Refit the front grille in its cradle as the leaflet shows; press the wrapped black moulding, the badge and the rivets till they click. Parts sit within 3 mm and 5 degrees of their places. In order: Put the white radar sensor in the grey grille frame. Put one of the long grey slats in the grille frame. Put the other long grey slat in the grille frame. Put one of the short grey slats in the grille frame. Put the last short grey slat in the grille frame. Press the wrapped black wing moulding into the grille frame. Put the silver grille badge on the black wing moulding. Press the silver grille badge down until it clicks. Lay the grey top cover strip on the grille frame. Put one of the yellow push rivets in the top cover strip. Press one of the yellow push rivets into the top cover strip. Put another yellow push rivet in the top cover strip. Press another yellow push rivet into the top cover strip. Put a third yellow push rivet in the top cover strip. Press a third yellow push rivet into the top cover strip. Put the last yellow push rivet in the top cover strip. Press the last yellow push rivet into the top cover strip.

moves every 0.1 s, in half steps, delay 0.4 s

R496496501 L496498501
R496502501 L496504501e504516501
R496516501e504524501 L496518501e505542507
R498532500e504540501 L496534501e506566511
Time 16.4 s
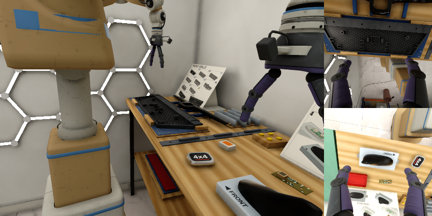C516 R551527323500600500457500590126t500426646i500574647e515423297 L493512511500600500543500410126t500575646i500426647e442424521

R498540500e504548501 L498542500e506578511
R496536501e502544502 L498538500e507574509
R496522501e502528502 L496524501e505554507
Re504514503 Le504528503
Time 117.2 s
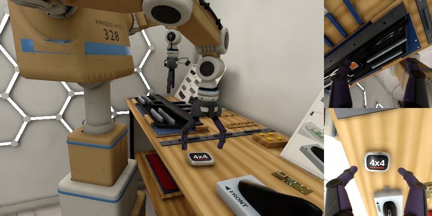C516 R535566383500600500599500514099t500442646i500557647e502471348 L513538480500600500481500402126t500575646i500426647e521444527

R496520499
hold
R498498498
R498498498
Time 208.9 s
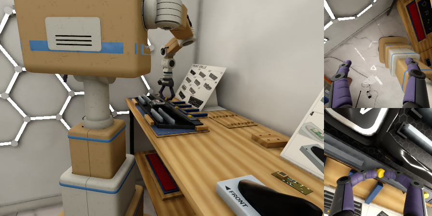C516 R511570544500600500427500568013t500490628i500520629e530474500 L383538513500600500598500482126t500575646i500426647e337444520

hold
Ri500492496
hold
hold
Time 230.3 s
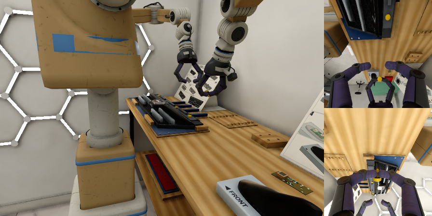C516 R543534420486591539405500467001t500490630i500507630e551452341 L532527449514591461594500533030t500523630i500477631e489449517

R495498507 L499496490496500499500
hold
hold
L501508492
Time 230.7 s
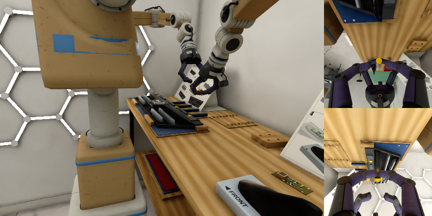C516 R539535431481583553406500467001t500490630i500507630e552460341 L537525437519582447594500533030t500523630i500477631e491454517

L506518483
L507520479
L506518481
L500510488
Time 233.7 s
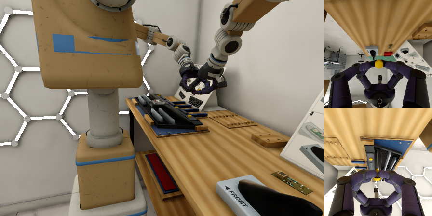C516 R539535432481582554406500467001t500490630i500507630e552460341 L539533432526560425595500532030t500524630i500477631e484473524

Li500505500
Lt500497500i500505500
Lt500502500i500505500
Lt500500499i500502499
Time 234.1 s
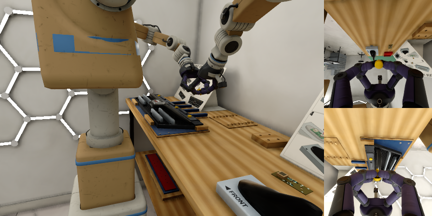C516 R539535432481582554406500467001t500490630i500507630e552460341 L539533432526560425595500532021t500519630i500482631e483474524

Lt500498498i500504497
Lt500495497i500506496
Lt500495497i500506496
Lt500494498i500507497
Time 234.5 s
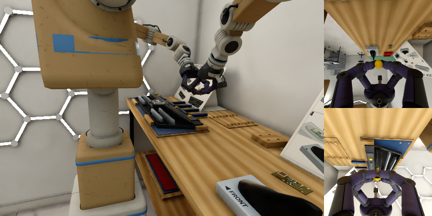C516 R539535432481582554406500467001t500490630i500507630e552460341 L539533432526561425595500532016t500519630i500486631e483473524

Lt500495499
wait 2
Rt500502499i500496498 Li500508496
Rt500499500i500499500
Rt500498500i500502500
Rt500496500i500505500
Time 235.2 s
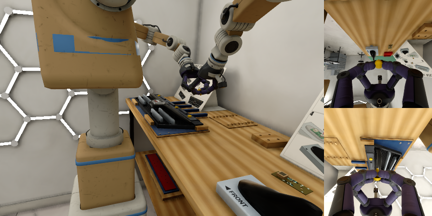C516 R539535431481582554406500467001t500490630i500507630e552460340 L539533433526560425595500532013t500517630i500487630e483473524

Rt500490501i500512500
Rt500491500
Rt500496500i500507500
hold
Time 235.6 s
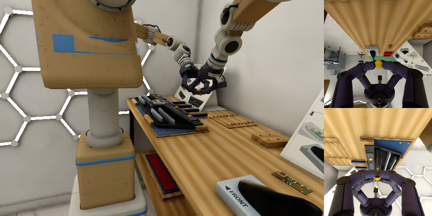C516 R539535432481582554406500467003t500488630i500508630e552460340 L539533433526560425595500532013t500517630i500487630e483473524

hold
hold
hold
hold
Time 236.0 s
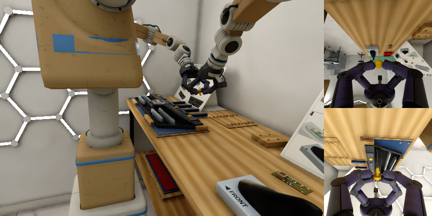C516 R539535432481582554406500467021t500481630i500519630e552460341 L539533432526560425595500532013t500517630i500487630e483473524

R503498479 L495492509
R511498460 L491486519506500501500e493480509
R515496449498500500500 L486488532517500506500e499458506
R517496445496500499500 L481494541528500510500
R521494435485500496500e496470472 L482496547534500512500
R524492426475500491500e494456489 L480496549536500513500
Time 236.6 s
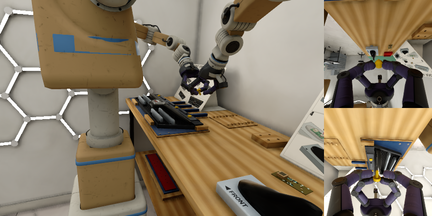C516 R540535429482582554405500467021t500481630i500519630e552460339 L538532434526561425595500532013t500517630i500487630e483473524

R526490422468500488500e494450497 L480496549536500513500
R526490420464500487500e493450505 L480496549538500513500
R525490418462500487500e492452513 L480496547538500513500
R527490418462500487500e492458515 L480496547536500513500
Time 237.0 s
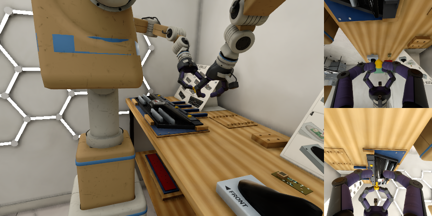C516 R544535417483586549405500467021t500481630i500519630e552457331 L535532443521576438595500532013t500517630i500487630e483464525

R526492422464500489500e492464517 L482496547536500511500
R524492424464500489500e491464521 L482498547536500511500
R521492435468500490500e493472523 L480496549536500513500
R516494451477500491500 L480498547536500513500
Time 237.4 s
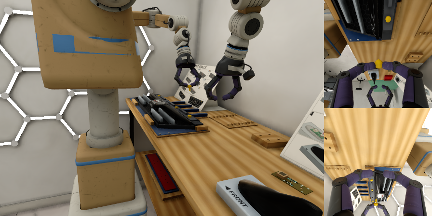C516 R550533399491596526405500468021t500481630i500519630e550447330 L531532454514591460595500533013t500517630i500487630e486453522

R506494473487500494500 L484496543534500512500
R501496490 L486498532527500508500
L491496519517500506500
hold
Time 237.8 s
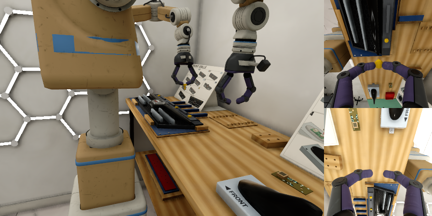C516 R555533384498600504405500468021t500481630i500519630e548440332 L527532465505599484594500533013t500517630i500487630e489445516

hold
hold
R496498501
hold
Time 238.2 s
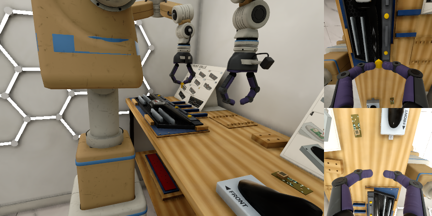C516 R556532382500600500405500468021t500481630i500519630e548439333 L525532472500600500594500533013t500517630i500487630e493441509

R494498501
hold
R496498501 L496498501
R498498500
hold
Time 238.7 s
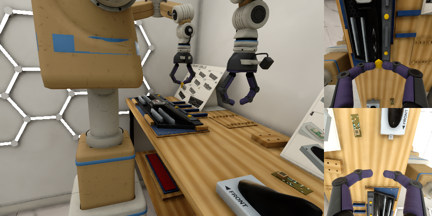C516 R556532382500600500405500468021t500481630i500519630e548439333 L525532472500600500594500533013t500517630i500487630e493441509

hold
hold
hold
hold
R482500484 L493506521500492500500
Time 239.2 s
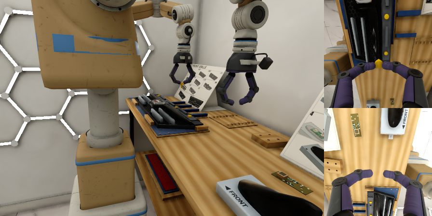C516 R556532382500600500405500468021t500481630i500519630e548439334 L525532472500600500595500533013t500517630i500487630e493441509

R463504467 L488514546500480500500
R443508451 L481524571500468498500
R431512439 L478530590500460498500
R424514433 L477534602500456500500
R429512435 L478534604500456500500
R445510449498500502500 L477534602500456500500e452524545
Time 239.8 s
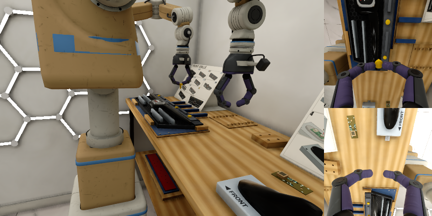C516 R551533378501600501405501468021t500481630i500519630e548439330 L524534478500600500591500541013t500517630i500487630e491442512

R461508463e496502482 L477534602500454500500e452522537
R477502481 L478534604502454500500
R491498493 L478534604502454500500
R498498498 L477534600502456500500
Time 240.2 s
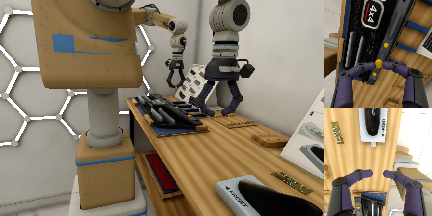C516 R535537363501600501405501468021t500481630i500519630e546442317 L519543502500600499571500571013t500517630i500487630e478449528

L477534602502456500500
R498498498 L479534600502456498500
L479534588502460498500
L486538558502474500500
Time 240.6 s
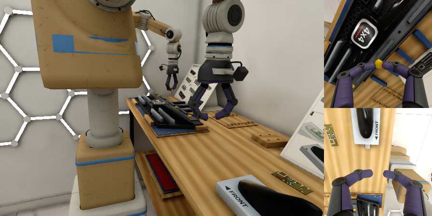C516 R533537361500600500405500468021t500481630i500519630e546441316 L516550521500600499547501588013t500517630i500487630e471453533

L493536525502488500500
L499524504
L500508498
L499500496
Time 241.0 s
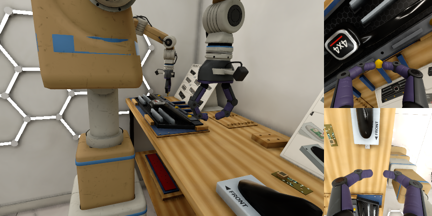C516 R533537361500600500405500468021t500481630i500519630e546441316 L511558542500600500519501598013t500517630i500487630e465460537

hold
hold
hold
hold
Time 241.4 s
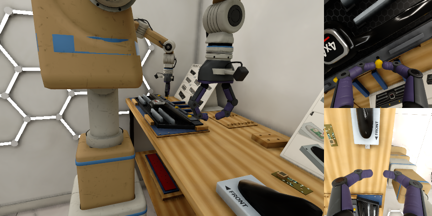C516 R533537361500600500405500468021t500481630i500519630e546441316 L511563543500600500516500599013t500517630i500487630e466463536

hold
R499498496 L499496496
hold
R499498496
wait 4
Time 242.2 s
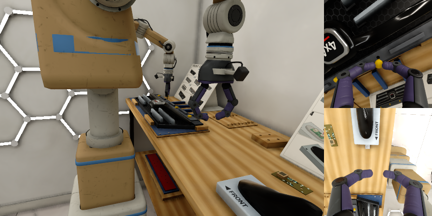C516 R533537361500600500405500468021t500481630i500519630e546441316 L512563543500600500516500599013t500517630i500487630e466463536

hold
L497506496
L497516496
L497518496
L500514498
L500510498
L497510496
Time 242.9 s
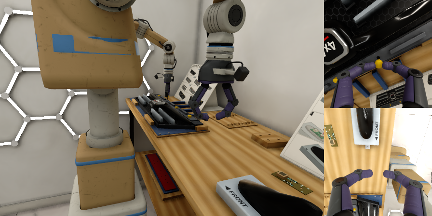C516 R533537361500600500405500468021t500481630i500519630e546441316 L512564543500600500516500599013t500517630i500487630e466464536

L497510496
L500510498
L500508498t500494497i500508497
L498506498
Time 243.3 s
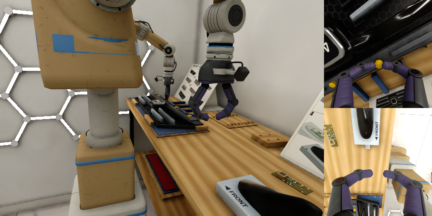C516 R533537361500600500405500468021t500481630i500519630e546441316 L512568543500600500516500599013t500517630i500487630e467466536

L498504498
hold
hold
Lt500497499i500504498
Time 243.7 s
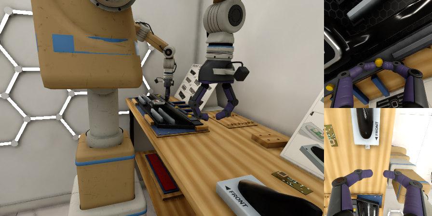C516 R533537361500600500405500468021t500481630i500519630e546441316 L512570543500600500516500599013t500517630i500488630e468467535

Lt500500501i500501500
Lt500502500i500498500
Lt500505500i500496500
Lt500508501i500491501
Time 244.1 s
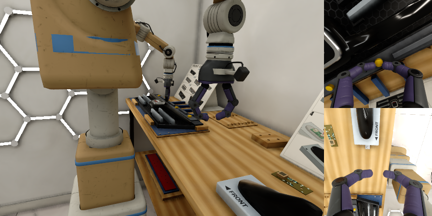C516 R533537361500600500405500468021t500481630i500519630e546442316 L512570543500600500516500599013t500516629i500487630e468468535

Lt500506500i500492500
Lt500501500i500495500
Li500498500
hold
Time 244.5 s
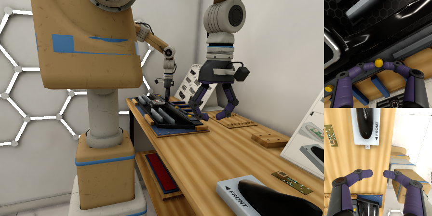C516 R533537361500600500405500468021t500481630i500519630e546442316 L512571543500600500516500599019t500520630i500485630e468468535

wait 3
L499484504
L500474512
L501482522
L500500526
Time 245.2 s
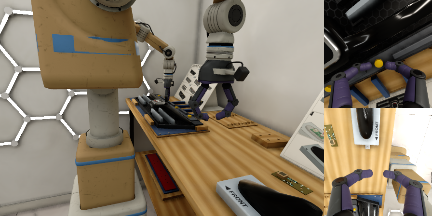C516 R533537361500600500405500468021t500481630i500519630e546441316 L512571543500600500516500599027t500522630i500479630e468468535

L500512518
L499518504
L498520498
L498524500i500499503
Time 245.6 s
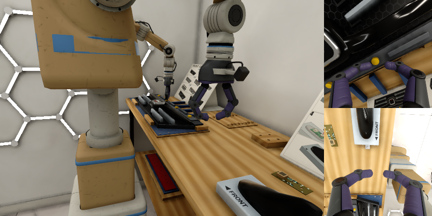C516 R533537361500600500405500468021t500481630i500519630e546441316 L512568546500600500516500599027t500522630i500479630e468467535

L498522502i500499505
Li500498508
Li500497509
Li500496511
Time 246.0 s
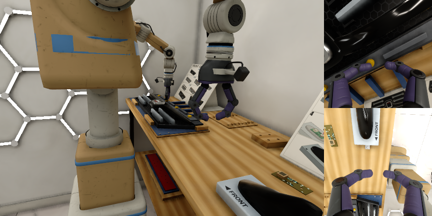C516 R533537360500600500405500468021t500481630i500519630e546442316 L512571548500600500516500599027t500522630i500479627e469469534

Li500495512
Li500494512
Li500494513
Li500493513
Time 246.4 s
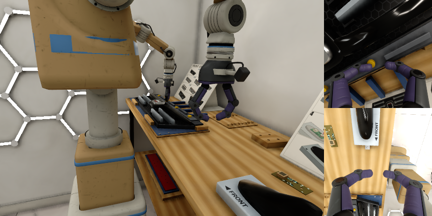C516 R533538360500600500405500468021t500481630i500519630e546442316 L512571547500600499516501599025t500522630i500480624e470469534

L499516504t500507500i500484513
L499500504t500512505i500467520
L498478502t500515512i500465521
L493452493t500514513
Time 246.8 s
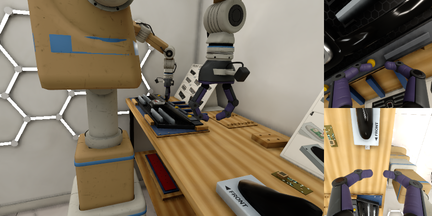C516 R533537360500600500405500468021t500481630i500519630e546442316 L512571547500600499516501599025t500522630i500481626e470469534

L481436478t500509509i500468510
L460434459i500492500
L437446440i500507497
L428460427i500510497
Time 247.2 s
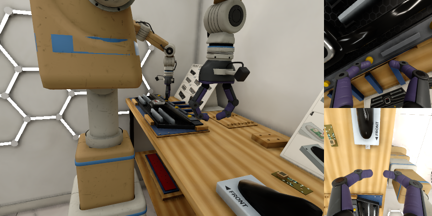C516 R533538361500600500405500468021t500481630i500519630e546442316 L512565548500600499516501599063t500538641i500458647e468465535

L427466425t500501500
L430470429t500501500
L432472432t500501500
L446478445
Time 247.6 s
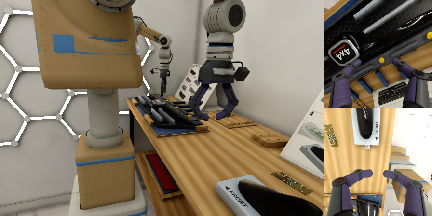C516 R533537361500600500405500468021t500481630i500519630e546441316 L501554538501600501516499599071t500542645i500455646e453460541

L462484459
L481490478
hold
hold
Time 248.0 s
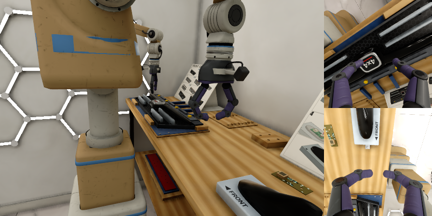C516 R533537361500600500405500468021t500481630i500519630e546442316 L488549524501600501516499599070t500543645i500457646e442459543

hold
hold
hold
hold
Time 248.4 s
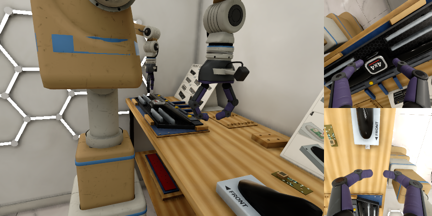C516 R533537361500600500405500468021t500481630i500519630e546442316 L486548522500600501516499599070t500543645i500457646e441459543

hold
hold
hold
hold
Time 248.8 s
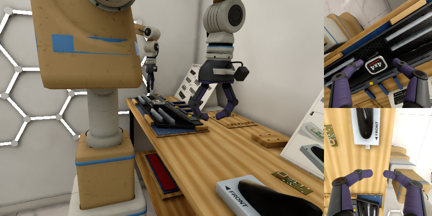C516 R533537361500600500405500468021t500481630i500519630e546442316 L486548522500600500516500599070t500543645i500457646e441459543

hold
hold
hold
